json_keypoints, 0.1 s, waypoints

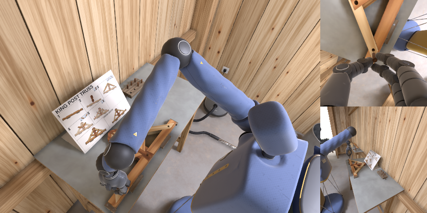R 459 358 136, -1 -4 -100, -89 -46 3, 0, tips 0 -11 177, 15 13 179, -15 5 176. Base. Camera 192 523 1024, 36 -56 -74, -78 -62 10
{"arm": {"points": [460.5, 363.4, 256.0, 468.1, 362.6, 135.8, 450.4, 353.5, 136.4], "thumb": [0.0, -11.4, 176.6], "index": [15.2, 13.4, 178.9], "middle": [-15.2, 4.7, 175.9]}, "base": [0.0, 0.0, 0.000]}

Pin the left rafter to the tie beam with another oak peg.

{"arm": {"points": [460.6, 364.0, 256.5, 468.3, 363.2, 136.4, 450.5, 354.1, 137.0], "thumb": [0.0, -5.4, 174.2], "index": [15.2, 3.3, 174.9], "middle": [-15.2, 5.8, 176.1]}, "base": [0.0, 0.5, 0.000]}
